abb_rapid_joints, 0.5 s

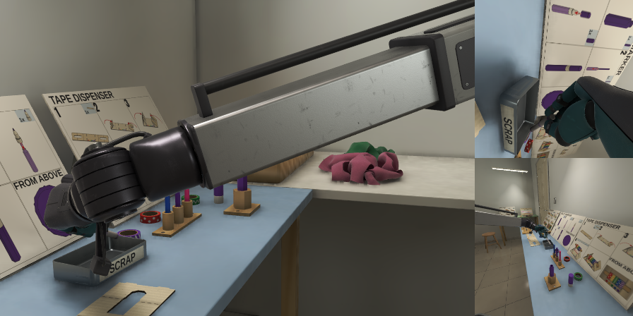R joints -24 74 294 -71 -74 32, 821 128 878, -9 -86 -50, 99 -11 3, 0, tips 15 40 122, 24 58 122, 6 48 121, -8 29 67, -17 31 59. Torso joints 707. Base. Camera 516 857 1117, 12 -98 -17, -99 -12 -1
MoveAbsJ [-24.3,73.6,294.3,-70.7,-74.2,32.0], vmax, fine, tool0;
g_MoveTo 0.0;
Set_thumb [14.8,39.9,121.8];
Set_index [23.8,58.0,122.0];
Set_middle [6.2,47.8,121.2];
Set_ring [-7.9,29.2,66.8];
Set_little [-16.9,31.1,59.1];
Set_torso [706.6];
Set_base [0.0,0.0,0.0];

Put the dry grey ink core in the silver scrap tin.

MoveAbsJ [-24.2,72.3,299.9,-71.0,-73.7,33.3], vmax, fine, tool0;
Set_thumb [14.6,38.9,121.9];
Set_index [23.8,59.1,122.0];
Set_middle [6.2,48.7,121.2];
Set_ring [-8.9,29.2,66.9];
Set_little [-16.0,31.0,59.1];
Set_base [-0.2,0.1,0.0];
